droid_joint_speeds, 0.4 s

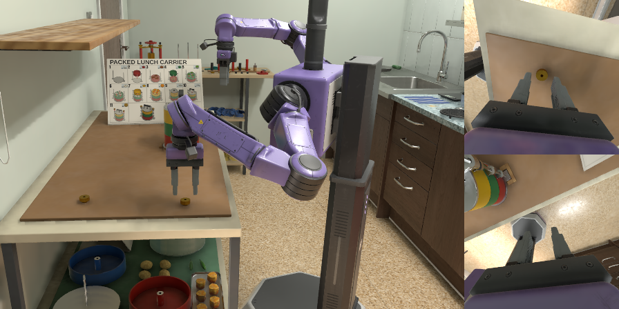R joints 134 43 70 107 87 113 5, 437 -147 231, 0 1 -100, 29 -96 -1, 39. L joints 124 132 72 135 -43 -144 1, 247 487 55, 0 0 -100, 86 50 0, 42. Torso joints 657. Base. Camera -309 1432 536, 38 -86 -33, -91 -41 2

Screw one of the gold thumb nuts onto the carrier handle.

[0.00, 0.00, 0.00, 0.00, 0.00, 0.00, 0.00, 0.58, -0.07, 0.05, -0.13, -0.01, -0.35, 0.31, -0.27, 0.55, 0.000, 0.000, 0.000, 0.000]
